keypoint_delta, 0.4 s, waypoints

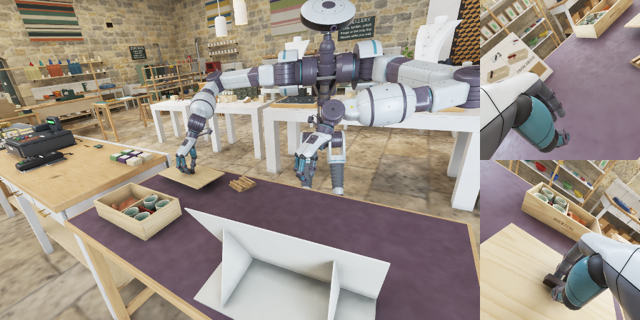R -323 517 1159, 0 100 0, -67 0 -75, 11, tips 22 41 153, 30 71 155, 6 72 155. L 214 449 847, 0 100 0, 80 0 59, 26, tips 21 -35 153, 30 -81 155, 6 -81 154. Base. Camera 1421, -4 39 92, 99 11 0

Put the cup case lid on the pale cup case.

R464427468494500493509500509t502516495i499489496m500494497 L501500500504500504496500498t500500499i500500500m500499500 B500500500
